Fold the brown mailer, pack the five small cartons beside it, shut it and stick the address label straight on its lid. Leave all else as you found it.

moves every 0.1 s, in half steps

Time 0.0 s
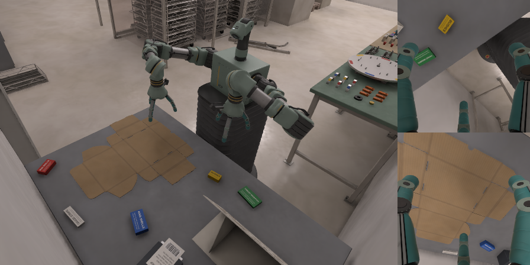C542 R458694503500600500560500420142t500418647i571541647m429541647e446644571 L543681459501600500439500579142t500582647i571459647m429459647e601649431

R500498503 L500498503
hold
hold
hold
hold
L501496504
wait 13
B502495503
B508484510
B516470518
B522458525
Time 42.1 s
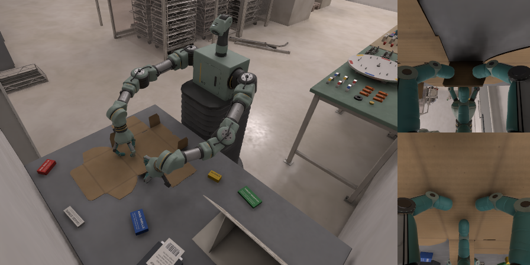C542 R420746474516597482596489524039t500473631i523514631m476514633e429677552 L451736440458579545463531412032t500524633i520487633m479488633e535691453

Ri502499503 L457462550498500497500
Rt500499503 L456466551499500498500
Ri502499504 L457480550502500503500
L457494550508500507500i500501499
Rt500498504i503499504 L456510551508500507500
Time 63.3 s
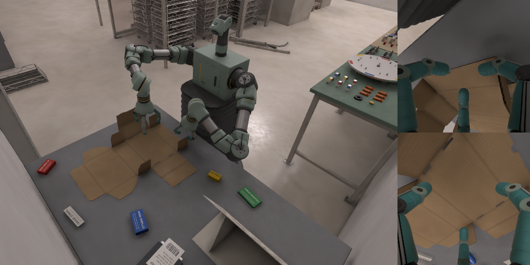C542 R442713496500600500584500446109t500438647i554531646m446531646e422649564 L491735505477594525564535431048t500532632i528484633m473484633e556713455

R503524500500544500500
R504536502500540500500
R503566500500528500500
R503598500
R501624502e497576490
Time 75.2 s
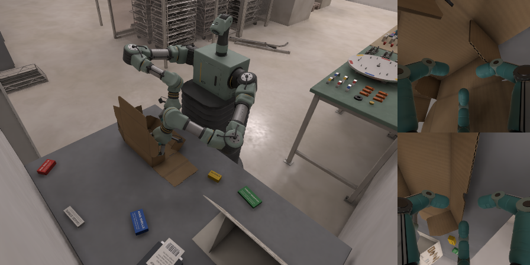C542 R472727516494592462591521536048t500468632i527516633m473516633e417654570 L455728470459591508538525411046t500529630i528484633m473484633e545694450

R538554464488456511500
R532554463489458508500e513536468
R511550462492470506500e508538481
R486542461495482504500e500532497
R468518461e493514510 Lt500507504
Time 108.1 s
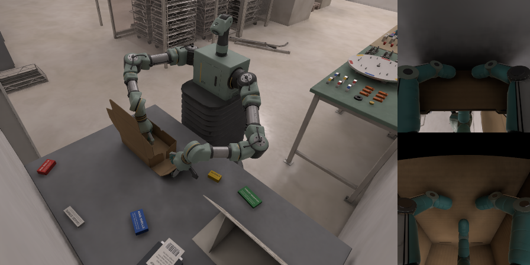C542 R440746496513598485596491526039t500472633i524514632m476514633e416665569 L482741451464586537469526408029t500522633i520489632m480489633e571695446

L483460520
Ri513503507 L482442523
L478436531498500497500
L475436536495500494500t500501499i501498500m499499499
L472444543489500488500t500504499i504497500m496498500
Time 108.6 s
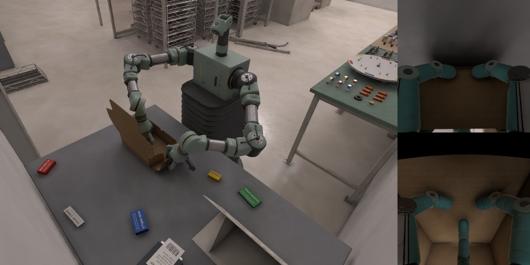C542 R440746496513598485596491526039t500472633i524514632m476514633e416665569 L479733455465587534470524408029t500523633i520489632m480489633e567690445

L469454546485500484500t500505499
L468462547480500480500t500504499
Ri513504507 L465466546478500477500i502498500m499499500
L462472546476500475500t500506500i506495500m495497500
L459478546476500475500t500506500i506495500
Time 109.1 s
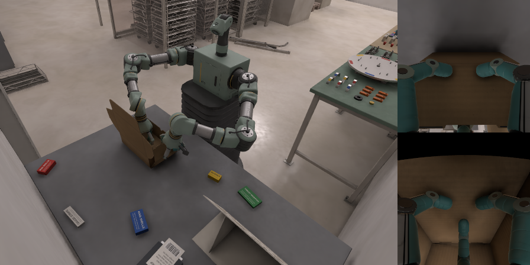C542 R440746496513598485596491526039t500472633i524514632m476514633e416665569 L472724464477595522473516405042t500530632i526486632m476486633e554681445

L456486545476500475500t500505500i505495500
Rt500495503i514504507 L456490545475500476500
L455494546474500475500
L453498548474500475500
L453494548479500478500t500499500i499500501
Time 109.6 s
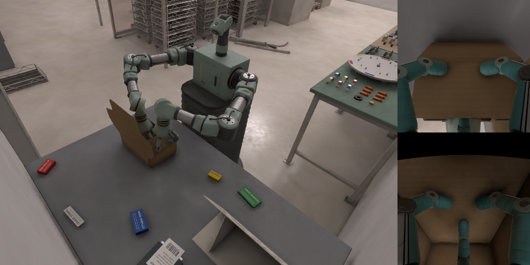C542 R440746496513598485596491526039t500472633i524514632m476514633e416665569 L464722472495600505475503403053t500535632i531482632m472484633e534671450

L455488546485500484500t500498500i497500501
L460496543490500490500i496500500
L466516535t500498501i495500500
Re498522501 L490516520502502509500e498532501
Re500512500 L520500503510502523500t500498500i496500500
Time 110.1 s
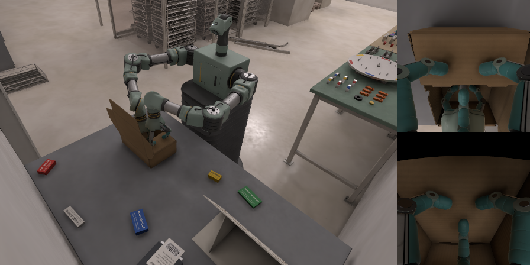C542 R440746496513598485596491526039t500472633i524514632m476514633e416665569 L457722479502600497475498403050t500533633i529483633m472484633e521668457

Ri515505507 L546478488515504536500
L562464479518502544500
L564462475518504547500
L564462472518504547500
L568464461520504543500i502499501
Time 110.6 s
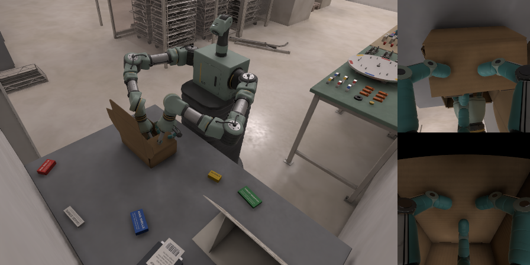C542 R440746496514598485596491526040t500472633i524514632m476514633e417664569 L466717477474596509472501404046t500532632i525484632m472484633e545678447

L575464446523504538500i502499501
L580466430524506532500i502499501
L583472421527506530500i502500501
L583484418524506525500i501500500
L582500416520504520500
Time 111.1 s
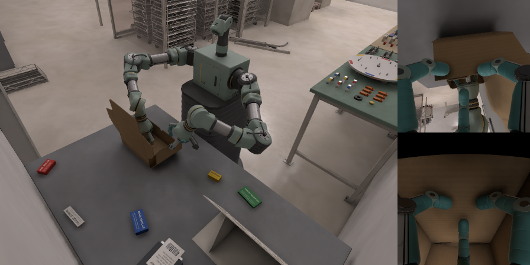C542 R440746496513598485596491526040t500472633i524514632m476514633e417664569 L481711464453584526467510406048t500532632i528484633m472484633e575685444

Ri515506508 L577520420514504515500
L571538427511504512500
L552564449509502508500
L527586472
L507580492
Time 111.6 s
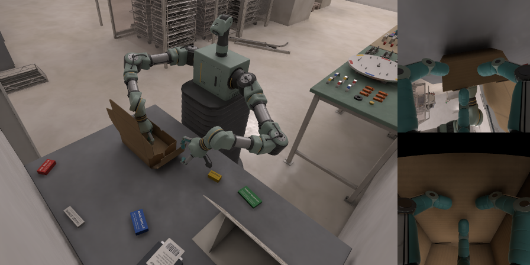C542 R440746496513598485596491526040t500472633i524514632m476514633e417664569 L494720451447577534464515408048t500531632i528484633m472484633e592690447

L498550501
hold
Ri516507508
Rt500496504
hold
L493502508
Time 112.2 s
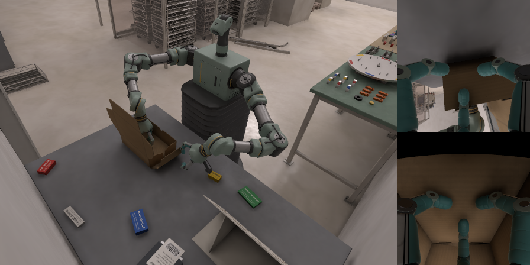C542 R440746496513598485596491526040t500472633i524514633m476514633e417664569 L494726451446577534464515408048t500531632i528484633m472484633e593692448

Rt500496503 L474512525
L455520544
L448512551
L452500549
L458488544
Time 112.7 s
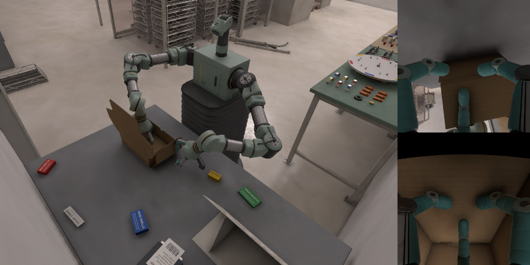C542 R440746496513598485596491526040t500472633i524514633m476514633e417664569 L486729458447577534464515408048t500531632i528484633m472484633e587695448

L460484543
L460482543m501500500
L456484545
L452488549499500498500
L448496554498500497500
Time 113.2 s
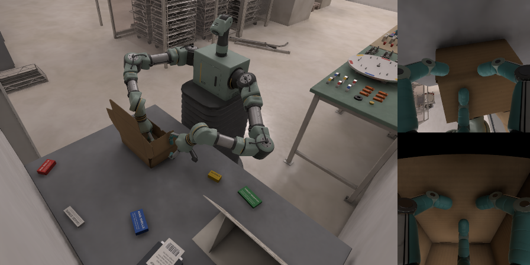C542 R440746496513598485596491526040t500472633i524514633m476514633e417664569 L478726467447578533464515408047t500531632i528484633m473484633e578697447

L452506549494500495500m499499500
Rt500495502 L458514541492498493500
Ri516507507 L470522530491498492500
R502522506 L479528526490498490500
Rt500496502 L488536521486496485500m496498503
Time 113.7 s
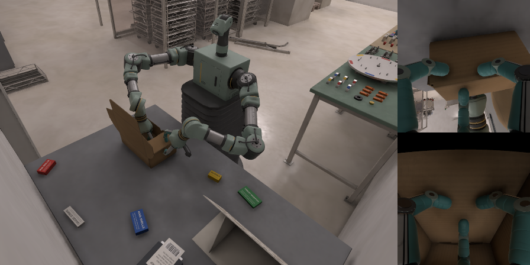C542 R440746496514598485596491526041t500471633i525514632m476514633e417664569 L471729474450582529466512407046t500532632i528484633m475486629e568698447

L496540518481496482500m495497504
Rt500497502 L500544513478494477500m495497504
L500544510475494474500t500500501i498501500m500500502
Ri515508508 L498542507475494474500t500497500i495503498m507503498
L496542505475494474500i494503498m509504497
